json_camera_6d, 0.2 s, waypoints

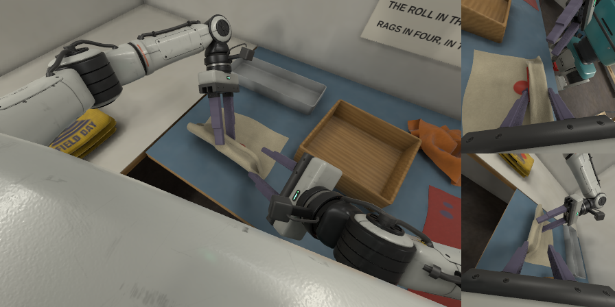R 68 25 456, -33 -31 89, 46 -88 -14, 51. L -14 -42 556, 9 97 23, -45 25 -86, 52. Base. Head 22 58. Camera 509, 0 -53 -85
{"right": {"position": [0.068, 0.025, 0.456], "rotation": [-0.823, -0.364, -0.436, 0.461, -0.877, -0.137], "gripper": 0.051}, "left": {"position": [-0.014, -0.042, 0.556], "rotation": [0.888, 0.030, -0.458, -0.451, 0.245, -0.858], "gripper": 0.052}, "base": [0.000, 0.000, 0.000], "head": [0.384, 1.013]}

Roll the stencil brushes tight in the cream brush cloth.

{"right": {"position": [0.056, 0.031, 0.458], "rotation": [-0.858, -0.278, -0.431, 0.414, -0.872, -0.261], "gripper": 0.051}, "left": {"position": [-0.019, -0.039, 0.545], "rotation": [0.909, 0.016, -0.416, -0.414, 0.150, -0.898], "gripper": 0.050}, "base": [0.000, 0.000, 0.000], "head": [0.385, 1.013]}
